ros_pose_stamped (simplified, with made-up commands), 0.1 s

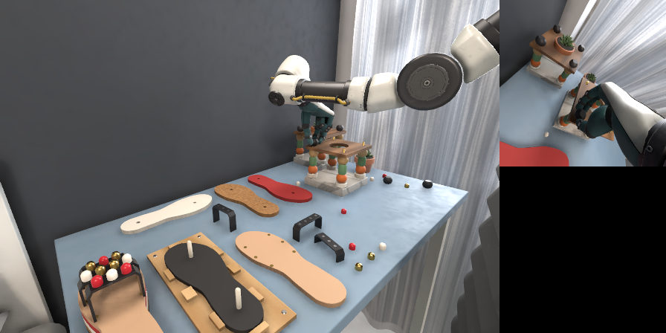R 529 -351 146, 0 0 -100, -38 -93 0, 16, tips 11 31 123, 25 60 125, 6 64 125, -10 42 56, -22 42 51. Base. Camera 234 409 346, 55 -77 -33, -82 -57 -4
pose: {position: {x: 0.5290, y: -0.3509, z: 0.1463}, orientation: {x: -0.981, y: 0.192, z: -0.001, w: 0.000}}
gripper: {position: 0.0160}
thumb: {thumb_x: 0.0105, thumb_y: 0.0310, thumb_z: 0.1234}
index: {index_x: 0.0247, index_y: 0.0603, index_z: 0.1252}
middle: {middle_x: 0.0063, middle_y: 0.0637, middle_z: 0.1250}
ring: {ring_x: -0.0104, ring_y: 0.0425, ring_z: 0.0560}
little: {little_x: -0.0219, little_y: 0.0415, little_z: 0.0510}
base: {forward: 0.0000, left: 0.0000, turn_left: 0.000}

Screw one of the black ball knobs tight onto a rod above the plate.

pose: {position: {x: 0.5282, y: -0.3515, z: 0.1461}, orientation: {x: -0.974, y: 0.229, z: 0.000, w: 0.000}}
gripper: {position: 0.0011}
thumb: {thumb_x: 0.0215, thumb_y: 0.0590, thumb_z: 0.1123}
index: {index_x: 0.0212, index_y: 0.0457, index_z: 0.1195}
middle: {middle_x: 0.0055, middle_y: 0.0481, middle_z: 0.1181}
ring: {ring_x: -0.0108, ring_y: 0.0437, ring_z: 0.0554}
little: {little_x: -0.0212, little_y: 0.0407, little_z: 0.0516}
